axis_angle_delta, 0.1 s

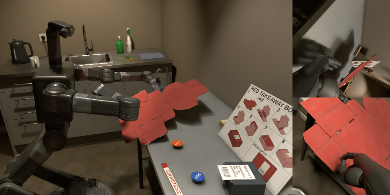R 312 21 843, -11 -2 -99, 98 18 -11, 0, tips 32 78 94, 29 109 121, 5 40 64, -10 38 59, -22 37 54. L 651 235 956, 3 -91 42, -49 35 80, 96, tips 15 12 123, 21 -106 124, 4 -106 125, -13 -107 122, -28 -105 102. Base. Camera 259 -1242 1530, 17 90 -40, 98 -20 -3

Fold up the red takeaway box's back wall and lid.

right position: 0.0 0.0 -0.1; rotation: -0.24 0.48 -0.84 0.3; thumb: 0.0 0.0 0.0; index: -0.1 0.0 0.0; middle: 0.0 -0.1 0.0; ring: -0.1 0.0 0.0; little: 0.0 0.0 0.0
left position: 0.2 -0.6 -0.1; rotation: 0.52 0.45 -0.72 0.4; thumb: 0.0 0.0 0.1; index: 0.0 0.0 0.0; middle: 0.0 0.0 0.0; ring: 0.0 0.1 0.0; little: 0.0 0.0 0.0
base: 0.0 0.0 0.0
